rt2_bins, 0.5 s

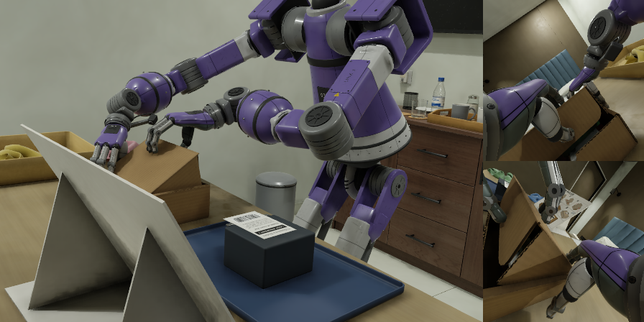R 589 -148 55, 17 21 -96, 60 75 27, 96, tips 15 -8 124, 21 105 124, 4 102 126, -12 103 121. L 488 -82 126, 51 -9 -86, -84 15 -51, 47, tips 15 -17 124, 21 -79 125, 4 -80 125, -12 -76 122. Base. Camera 1024 987 417, -57 -79 -25, -82 57 4

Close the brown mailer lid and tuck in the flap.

0 128 128 128 128 128 128 1 128 128 128 128 129 128 128 128 128 128 128 128 124 128 120 126 129 127 163 128 128 128 128 128 128 128 128 128 128 128 128 128 128 128
